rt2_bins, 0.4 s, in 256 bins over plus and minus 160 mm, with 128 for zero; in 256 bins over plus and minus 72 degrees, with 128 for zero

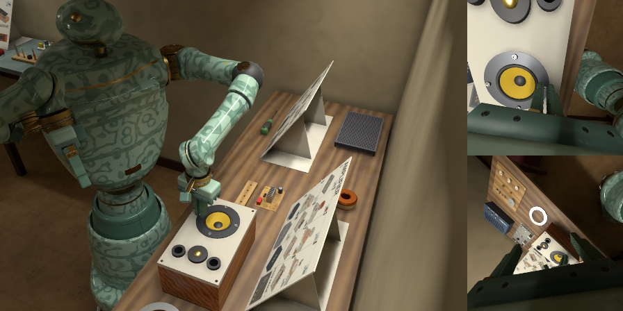R 399 -225 368, 42 2 -91, -89 19 -40, 96. L 488 32 146, 0 0 -100, -96 -30 0, 7. Base. Camera 1134 -411 963, -59 52 -62, 66 75 0

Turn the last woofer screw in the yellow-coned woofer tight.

0 128 128 128 128 128 128 32 128 128 128 129 128 39 255 128 128 128
